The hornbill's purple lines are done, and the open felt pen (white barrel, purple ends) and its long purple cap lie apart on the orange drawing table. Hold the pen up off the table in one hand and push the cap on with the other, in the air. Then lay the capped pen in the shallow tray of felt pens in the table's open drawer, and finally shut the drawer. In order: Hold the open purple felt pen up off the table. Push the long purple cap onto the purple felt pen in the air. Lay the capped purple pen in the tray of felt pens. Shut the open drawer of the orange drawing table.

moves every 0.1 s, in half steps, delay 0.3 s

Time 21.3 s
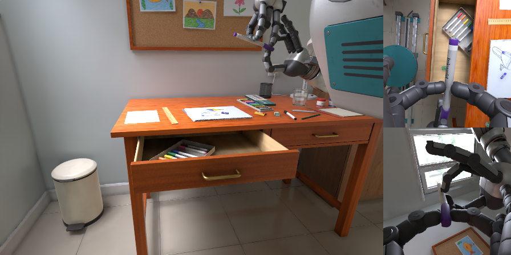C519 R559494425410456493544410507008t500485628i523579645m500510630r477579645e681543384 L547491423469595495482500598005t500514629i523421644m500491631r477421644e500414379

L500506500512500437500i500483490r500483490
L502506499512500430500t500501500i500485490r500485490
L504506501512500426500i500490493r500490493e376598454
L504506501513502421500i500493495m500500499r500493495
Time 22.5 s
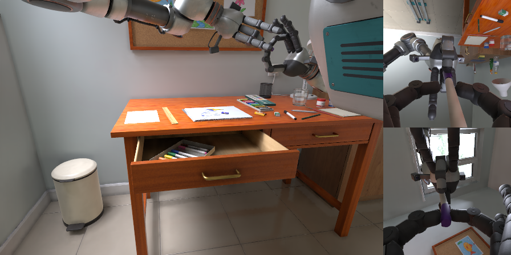C519 R559494425410456493543410507008t500485628i523578645m500510630r477578645e681543384 L551493423589543516483500598017t500519629i523400631m500484630r477400631e440469357

hold
Lt500499500
L500500500
hold
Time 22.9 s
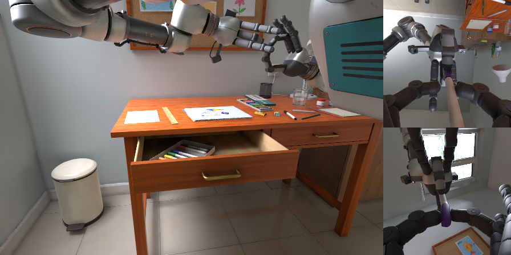C519 R559494425410456493543410507008t500485628i523578645m500510630r477578645e681543384 L552493423594530517483500598017t500519629i523399631m500484630r477399631e438481354

Rt500512494m500478484 Lt500498500i500498498m500502500r500498498
Rt500514491m500475480 Lt500495500m500505500
Rt500515491
Rt500516491m500474479 L500500500501500502500t500495500m500505500
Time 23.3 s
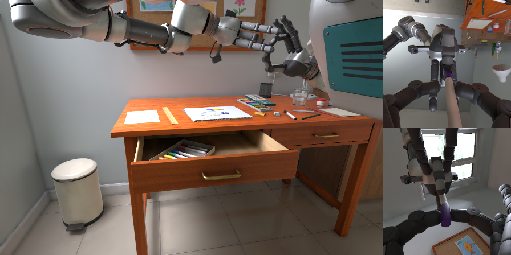C519 R559494425410456493543410507008t500485628i523578645m500510630r477578645e681543384 L552493423594530517483500598016t500518629i523399631m500484630r477399631e438481354

L500500500499500503500t500496500m500505500
R500500500499500498500 L500498500499500503500t500501500m500505500
R500498500501500496500 L502498499499500504500t500499498m500504498
R500496500502500489500 L502500499501500497500t500492494i500501500m500513491r500501500
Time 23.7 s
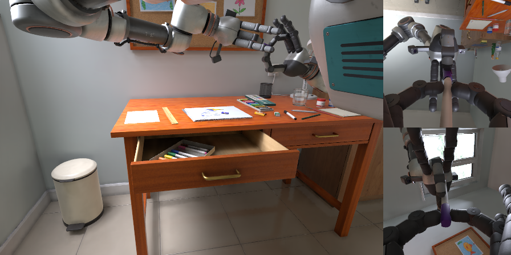C519 R559494425410456493543410507008t500485628i523578645m500510630r477578645e681543384 L552493424594531517483500598006t500513629i523400632m500489631r477400632e438480354

R500494500505500477500 L502500499502500487500t500485490i500503503m500520484r500503503
R499490498507500466500 L500502500503500473500t500484489i500505504m500523482r500505504
R499486498508500457500 L500504500507500464500t500483489i500505504m500524481r500505504
R499484498507500453500 L500506500508500457500i500505504r500505504
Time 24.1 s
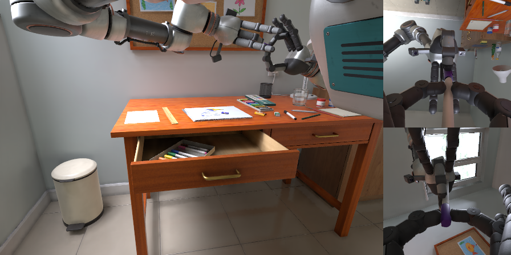C519 R559494425408462492537407506008t500485628i523578645m500510630r477578645e684539387 L552492423594529517483500598005t500514629i523402633m500491630r477402633e438480355

R500484500507500453500e541314562 L503506501509500452500i500505503r500505503e522604478
R500488500508500461500e519356538 L503504501507498459500m500525481
R500490500505500471500e506396523 L502504499505498471500i500503502r500503502
R500494500503500484500e498444511 L502502499503498484500i500506503r500506503
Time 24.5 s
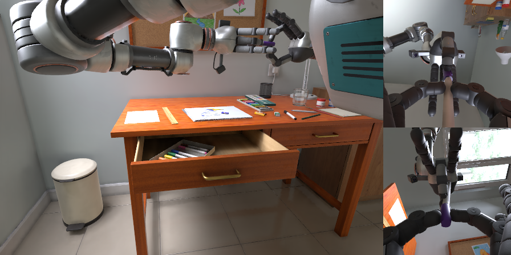C519 R559492424401494491506400501008t500485628i523578645m500510630r477578645e698508403 L552492423599502517483500599005t500513629i523408638m500491630r477408638e439497350

L501500502
R500500500499500498500 Lt500486491i500505503m500522484r500505503
L500502500499500498500t500489494i500507503m500517489r500507503
Lt500492495i500506503m500513492
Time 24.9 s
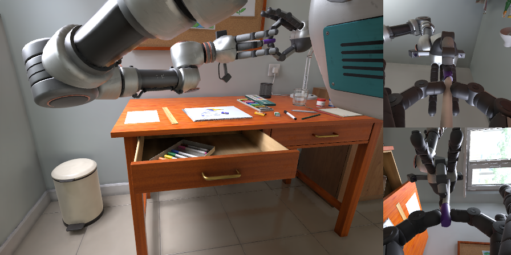C519 R559490424401512491489401497008t500485629i523578645m500510630r477578645e700484408 L552492423597483517482500598004t500513629i523416642m500491631r477416642e444510347

Li500503501r500503501
Rt500513493m500477484 Lt500492495i500503501r500502501
R501502502t500505498m500490495
R501502502499498498500t500499500m500500501
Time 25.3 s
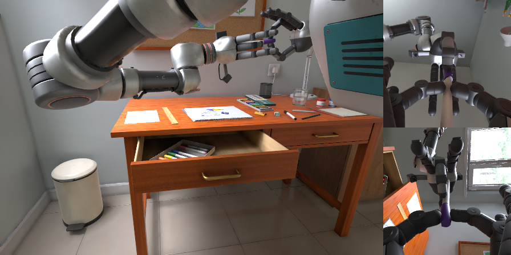C519 R559490425401512491488401498008t500485629i523578645m500510630r477578645e700484408 L552493423597482517483500598004t500513629i523421645m500491631r477422645e444511347

R499504503499494496500m500501500
R499504503500492494500t500498500m500502500
R501504504500492494500t500498499m500502499 Li500499500
R506504504500490494500t500495500i500503499m500506500r500503499
R517500505t500494500i500513493m500508500r500513493
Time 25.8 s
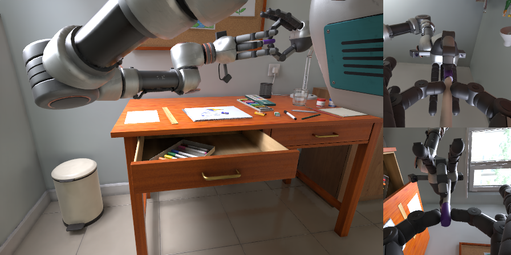C519 R559491425402513489487401498011t500483629i523578645m500512631r477578645e699486408 L552493423597482517482500598004t500513629i523423646m500491631r477423646e444511347

R525496506t500497500i500514492m500506500r500514492
R529494505t500499500i500516489m500502500r500516489
R529494505t500501500i500513491r500513491
R518498502i500509493r500509493
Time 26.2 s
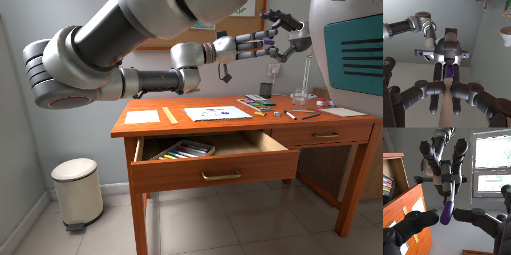C519 R562491426403517483483402497022t500479629i523585642m500518631r477585642e700490407 L552493423597482517482500598004t500513629i523422645m500491631r477423646e444511347

Ri500505496r500505496
Ri500502498r500502498
hold
Rt500502500m500498500
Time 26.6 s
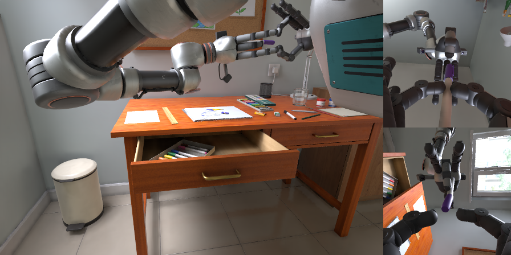C519 R567491426403517483483402497023t500479629i523601631m500519631r477601631e703490405 L552493423597482517482500598004t500513629i523422645m500491631r477423646e444511347

Rt500505500m500495500
R499500503m500495500 L501502502501500497500
R496500501t500504500m500495500 L501504502502500493500
Rt500503500m500495500 L500504500501500491500
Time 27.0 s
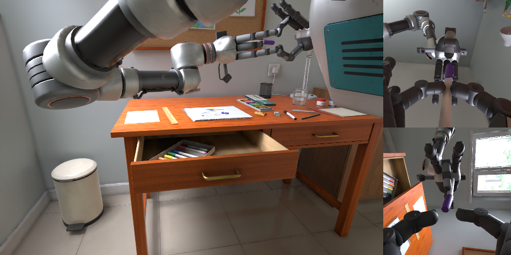C519 R567491426403517483483402497021t500480629i523600632m500518631r477600632e702491405 L552493423597482517482500598004t500513629i523422645m500491631r477423646e444511347

R497500499t500503500m500495500 L502504499502500489500
R497500499t500503500m500495500 L502504499502500489500
R496500499t500504500m500495500 L500504500501500491500
R494502500t500504500m500495500
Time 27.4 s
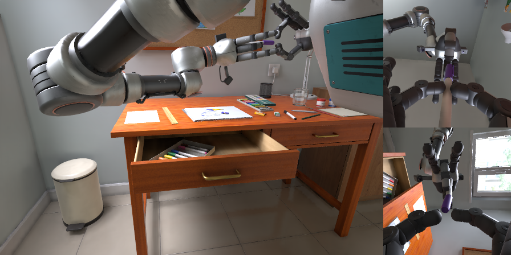C519 R566491427403517483483402497009t500485629i523600631m500511631r477600631e702491406 L552493424596476517482500598004t500513629i523422645m500491631r477423646e446516347

R489502498t500504500m500496500 L500500500501500497500
R486502496t500505500
R484502497t500505500
R480504496m500499500 Lt500491495m500516489r500499499
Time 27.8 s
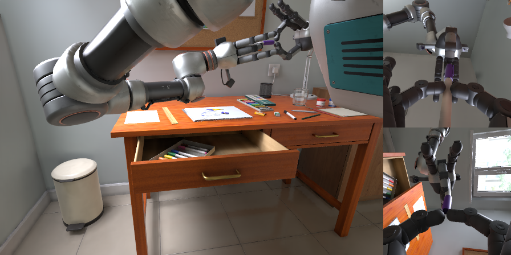C519 R564491426403517483483402497000t500489629i523600631m500506631r477600631e701491407 L552494424594472517483500598004t500513629i523422645m500491631r477423646e447518346

R477506495t500504497i500501499m500491495r500501499 Lt500489494m500518487
R475506494t500510493i500498501m500481488r500498501 L506500500t500488493m500520485
R472506493t500514489i500495504m500475481r500495504e480490515 Lt500486491m500522482
R472506493t500514491i500494505m500476483r500494505 Lt500484489m500524481
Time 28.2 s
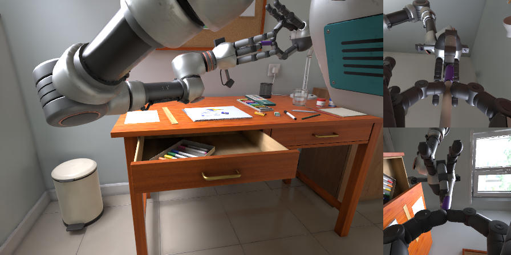C519 R562491426403517483483402497000t500492629i523600631m500506630r477600631e699490408 L551494424594471517482500598004t500513629i523422645m500491631r477423645e447518346

R472506493t500513492i500496503r500496503 Lm500525481
R474506492i500497502m500476485r500497502 Lt500484489
Ri500497502r500497502
R480506492i500497502r500497502
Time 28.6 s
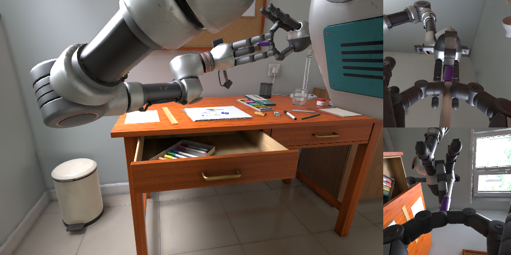C519 R559492426403517484483402497000t500493625i523593637m500505627r477593637e697489409 L550494424594471517482500598004t500513629i523422645m500490630r477422645e447519345

R489504493i500497502r500497502
R501502496
R510500499i500498501r500498501
R515500499
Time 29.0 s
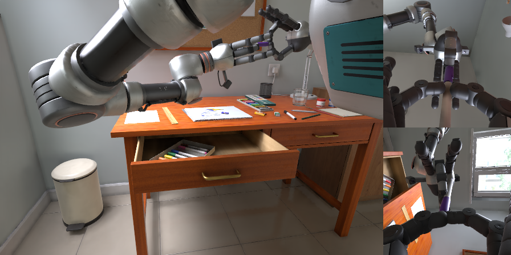C519 R559492426403517484483402497000t500493625i523589640m500504627r477589640e697489410 L550495424594471517482500598004t500513629i523422645m500490630r477422645e446519344

R508502499i500499501r500499501
R502502499i500498501m500477483r500498501
Ri500498501r500498501
Ri500500499r500500499
